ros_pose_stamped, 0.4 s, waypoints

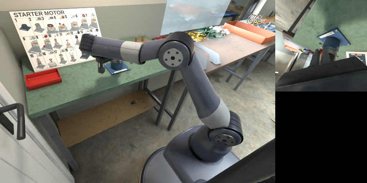R 611 202 944, 32 -68 -66, 49 72 -50, 13. Base. Camera 2 481 1353, 59 -43 -69, -51 -85 9
pose: {position: {x: 0.6113, y: 0.2016, z: 0.9439}, orientation: {x: 0.181, y: 0.893, z: -0.330, w: 0.246}}
gripper: {position: 0.0129}
base: {forward: 0.0000, left: 0.0000, turn_left: 0.000}

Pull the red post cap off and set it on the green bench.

pose: {position: {x: 0.6426, y: 0.2731, z: 0.8918}, orientation: {x: 0.059, y: 0.993, z: -0.090, w: 0.041}}
gripper: {position: 0.0080}
